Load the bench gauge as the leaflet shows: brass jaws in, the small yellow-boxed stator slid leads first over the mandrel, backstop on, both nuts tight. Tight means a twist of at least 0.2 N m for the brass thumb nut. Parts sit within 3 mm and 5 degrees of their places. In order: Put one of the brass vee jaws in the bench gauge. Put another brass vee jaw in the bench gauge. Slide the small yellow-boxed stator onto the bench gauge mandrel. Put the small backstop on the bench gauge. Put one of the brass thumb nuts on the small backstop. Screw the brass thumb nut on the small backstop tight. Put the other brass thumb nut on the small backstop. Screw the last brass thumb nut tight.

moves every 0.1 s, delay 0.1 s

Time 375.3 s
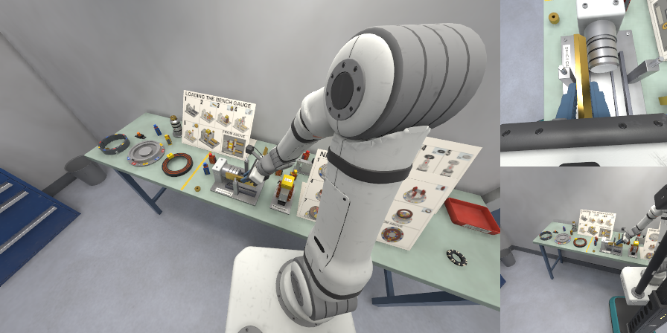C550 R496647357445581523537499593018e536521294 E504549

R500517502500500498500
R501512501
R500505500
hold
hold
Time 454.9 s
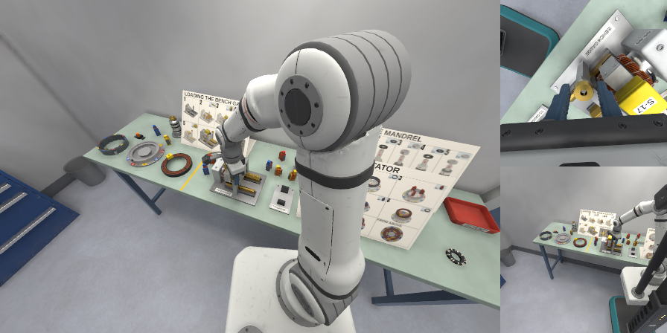C549 R487641353500600501457499590038e523521291 E504549

R500473500
R500466501
R500462500
R500463499
R500467499
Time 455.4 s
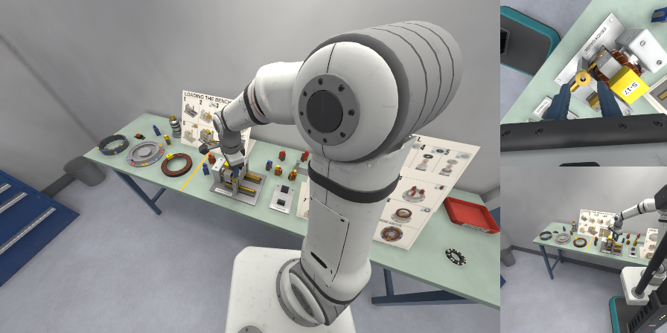C549 R487628354500600502457498590038e527519285 E504549

R500478500
R500489500
hold
hold
hold
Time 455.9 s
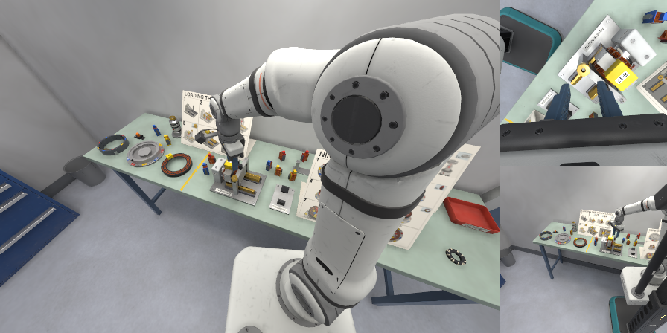C549 R487618353500600502457498590038e530518281 E504549

R499500500 B500499501
B500499507
B500499515
B500499527
B500499541
B500500552
